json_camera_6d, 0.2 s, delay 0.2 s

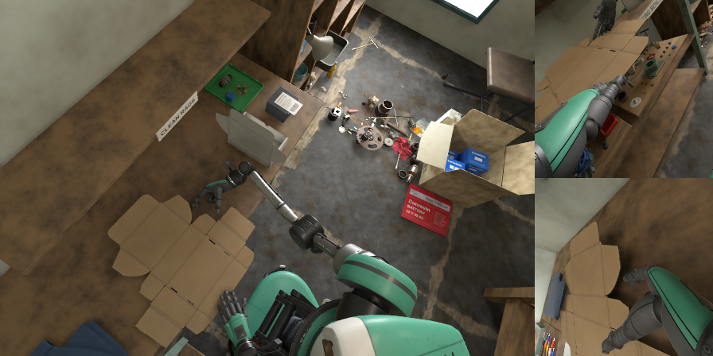R -237 119 1109, -33 92 -21, -84 -19 51, 96, tips 15 -12 123, 24 106 124, 6 106 125, -10 40 67, -22 39 60. L -113 532 1103, -22 16 96, 37 93 -7, 29, tips 57 -103 74, 26 -140 101, 4 -154 101, -17 -145 98, -39 -120 89. Base. Camera 1965, 13 -37 -92
{"right": {"position": [-0.237, 0.119, 1.109], "rotation": [-0.427, -0.343, -0.837, -0.842, -0.186, 0.506], "gripper": 0.096, "thumb": [0.015, -0.012, 0.123], "index": [0.024, 0.106, 0.124], "middle": [0.006, 0.106, 0.125], "ring": [-0.010, 0.040, 0.067], "little": [-0.022, 0.039, 0.060]}, "left": {"position": [-0.113, 0.532, 1.103], "rotation": [0.901, -0.342, 0.265, 0.372, 0.926, -0.070], "gripper": 0.029, "thumb": [0.057, -0.103, 0.074], "index": [0.026, -0.140, 0.101], "middle": [0.004, -0.154, 0.101], "ring": [-0.017, -0.145, 0.098], "little": [-0.039, -0.120, 0.089]}, "base": [0.000, 0.000, 0.000]}

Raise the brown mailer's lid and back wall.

{"right": {"position": [-0.264, 0.158, 1.079], "rotation": [-0.414, -0.449, -0.792, -0.845, -0.134, 0.518], "gripper": 0.096, "thumb": [0.015, -0.012, 0.123], "index": [0.024, 0.106, 0.125], "middle": [0.006, 0.106, 0.125], "ring": [-0.010, 0.040, 0.067], "little": [-0.022, 0.039, 0.060]}, "left": {"position": [-0.113, 0.532, 1.103], "rotation": [0.901, -0.343, 0.265, 0.373, 0.925, -0.071], "gripper": 0.027, "thumb": [0.055, -0.104, 0.074], "index": [0.027, -0.143, 0.097], "middle": [0.004, -0.153, 0.102], "ring": [-0.017, -0.145, 0.098], "little": [-0.040, -0.123, 0.085]}, "base": [0.000, 0.000, 0.000]}
